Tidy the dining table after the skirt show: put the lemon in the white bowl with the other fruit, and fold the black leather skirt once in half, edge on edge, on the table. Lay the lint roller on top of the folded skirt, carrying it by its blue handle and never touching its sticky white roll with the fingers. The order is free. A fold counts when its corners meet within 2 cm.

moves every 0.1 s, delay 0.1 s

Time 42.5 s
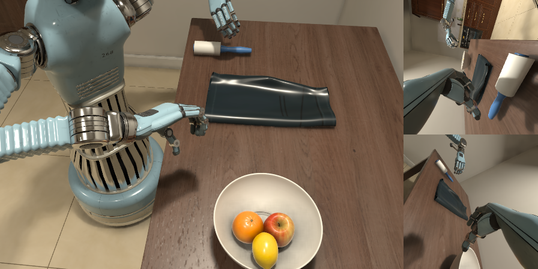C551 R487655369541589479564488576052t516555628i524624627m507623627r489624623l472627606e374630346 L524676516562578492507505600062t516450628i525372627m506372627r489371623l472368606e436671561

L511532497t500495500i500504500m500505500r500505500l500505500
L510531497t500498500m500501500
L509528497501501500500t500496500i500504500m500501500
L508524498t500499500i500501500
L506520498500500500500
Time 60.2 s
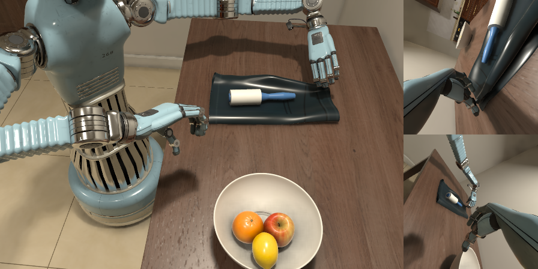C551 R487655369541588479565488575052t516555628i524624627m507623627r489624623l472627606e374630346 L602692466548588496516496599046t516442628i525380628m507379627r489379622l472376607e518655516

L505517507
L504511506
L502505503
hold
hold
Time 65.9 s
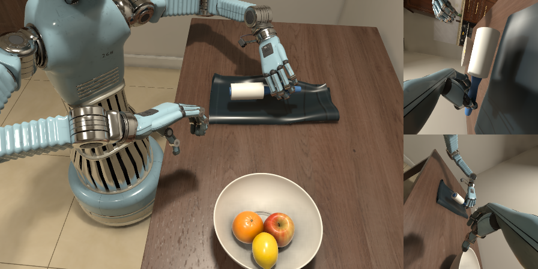C551 R487655369541589479565488575052t516555628i524624627m507623627r489624623l472627606e374630346 L562680436562578488514504599018t516428627i525394628m507392628r489399622l472398606e504662536

L496502449499505500500
L496503450499505500500
L497504450499505500500
L497510457499505500500
L497520469
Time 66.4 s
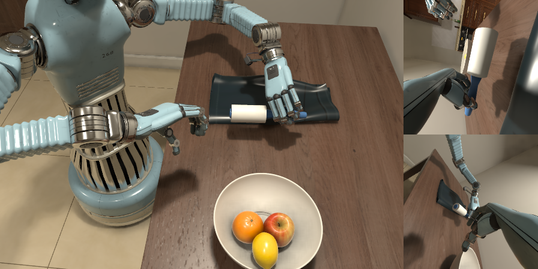C551 R487655369541589479565488575052t516555628i524624627m507623627r489624623l472627606e374630346 L561682408560578483522504597018t516428627i525394628m506392628r488400622l472398606e516662517

L497527482499502500500
L498528492
L499525498
L499520501
L499512501
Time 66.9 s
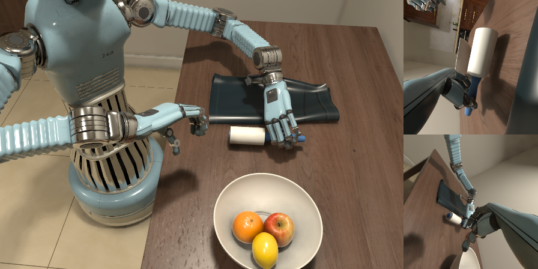C551 R487655369541589479564488576052t516555628i524624627m507623627r489624623l472627606e374630346 L561696401560578481525504597018t516428627i525394628m506392628r488400622l472398606e514670513

L499504500
hold
hold
hold
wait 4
R503501516499497501500t500501500i500499500m500499500r500497500l500497500 L499500500t501491497i499506499m500505499r500501500
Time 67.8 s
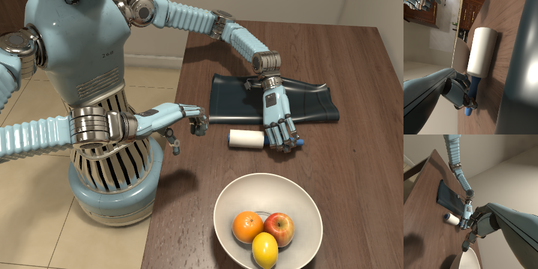C551 R487655369541589479564488576052t516555628i524624627m507623627r489624623l472627606e374630346 L560698401560578481525504597018t516428627i525394628m506392628r488400622l472398606e514671513

R507503533498494501500t500505500i500497500m500498500 L499501500t500499500i500501500m500501500r500501500
R510505545497491501500t500502500i500499500m500499500 Lt500502500i500498500m500498500r500498500l500498500
R510505550497490501500t500506500i500496500m500498500 L500498501t500503501i500496500m500496500r500495500l500495500
R510505551497490501500t500501500i500498500m500499500 L498485501t500508500i500490500m500491500r500484500l500485499
R510505551497490501500t500504500i500497500m500498500 L496470502t501514499i500484499m500486499r500486501l501484499
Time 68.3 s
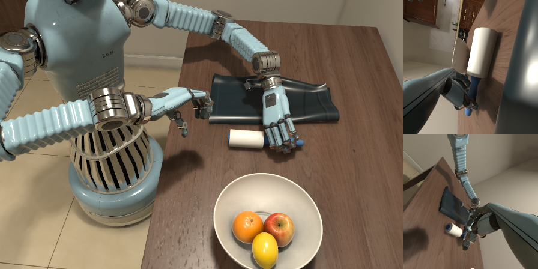C551 R492658390542589480554493584044t516560628i524620627m507621628r489621623l472624606e386628346 L560697402560578481525504597025t516431628i525391628m506389628r488396622l472394607e514670513

R510505552497490501500t500497500i500501500m500499500 L498459508499500500500t501509500i500488499m500492500r500487500l501487499
R511506552497490501500 L503458516498500501500t500503501i500496500m500498500r500493500l500492500
R511506552498490501500 L516472528497499503500t500500499i500502500
R510505551498490501500 L528487537496499504500
R511506551497490501500 L534496542496498504500
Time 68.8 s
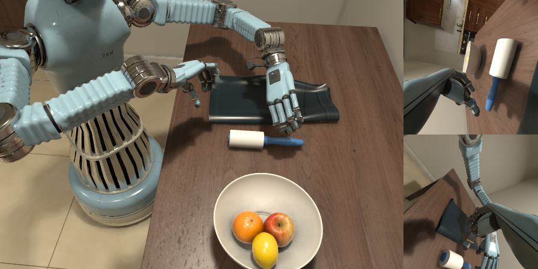C551 R498661419543589484537499593046t516558628i524620627m506620628r489621623l472624606e407625352 L564679411558579478524509597047t516442628i525379627m506379628r488380623l472376606e514662520

R511506551497490501500 L535499544496498504500
R512509550498491501500 L535500544496498504500
R513512549499492500500 L535500543496498504500
R514517547499494500500 L535500543496498503500
R516520545499496500500 L535500543496497503500
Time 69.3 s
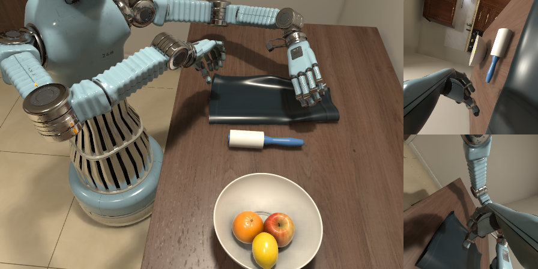C551 R505667447543589487520505598046t516558628i524620627m506620628r489621623l472624606e429624366 L583678434552581473521519596046t516442628i525380627m506380628r488379623l472376606e512666523

R517524542500497500500 L535501543496497504500
R517527539 L533502542496498504500
R516526534 L526508538498498503500
R514523530 L518515534499498502500
R512520524 L509519527
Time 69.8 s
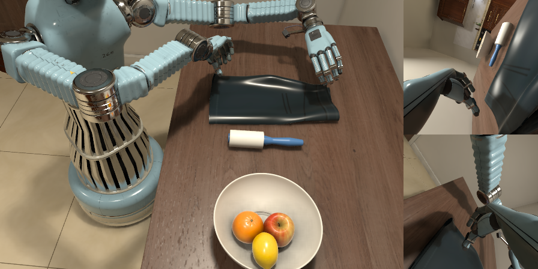C551 R514681468543589487517506598046t516558628i524620627m506620628r489621623l472624606e444629383 L599680456548581468516528595046t516442628i525380627m506380628r488379623l472376606e516662517

R510516519 L504520520
R505509510500500499500 L501514511
hold
hold
R499499500
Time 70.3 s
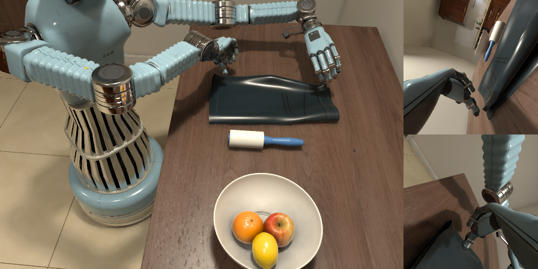C551 R518686475544589487517506598046t516558628i524621627m506620628r489621623l472624606e447632388 L601687463548582468515528595046t516442628i525380627m506380628r488379623l472376606e516663516

hold
hold
hold
R500499500 L500499501
hold
hold
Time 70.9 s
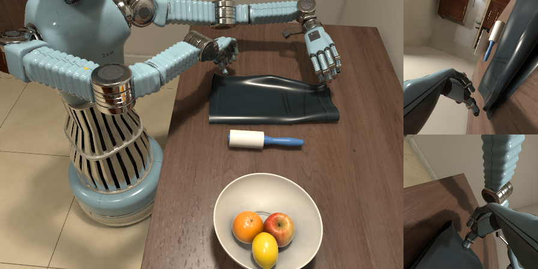C551 R518686475544589487517506598046t516558628i524621627m506620628r489621623l472624606e447632388 L601687463548582468515528595046t516442628i525380627m506380628r488379623l472376606e516663516

L499500500
hold
R499504500 L499503500
R498511501 L499509499
R498516502 L499513498
R499517501 L499513497
R499515501 L498511498
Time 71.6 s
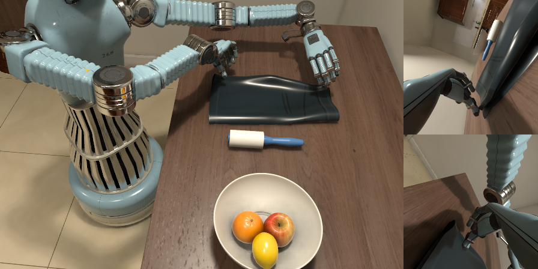C551 R518692476544589487517506598046t516558628i524621627m506620628r489621623l472624606e447635389 L601691462548582468515528595046t516442628i525380627m506380628r488379623l472376606e516665515

R498513501 L498510498
R499510501 L499508499
R499508501 L499507499
R499506500 L499504499
R499503500
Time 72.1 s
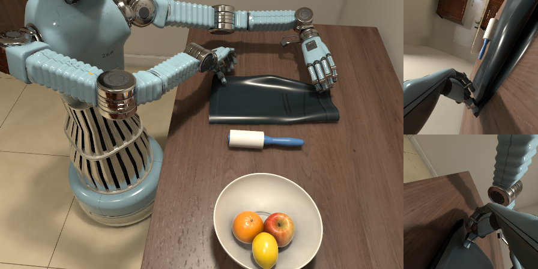C551 R517698477544589487517506598046t516558628i524621627m506620628r489621623l472624606e447638389 L600697462548582468515528595046t516442628i525380627m506380628r488379623l472376606e515667514

hold
hold
L500500500
hold
hold
Rt500504499i500495500m500495499r500495500l500495500 Lt500496499i500505500m500505499r500505500l500505500
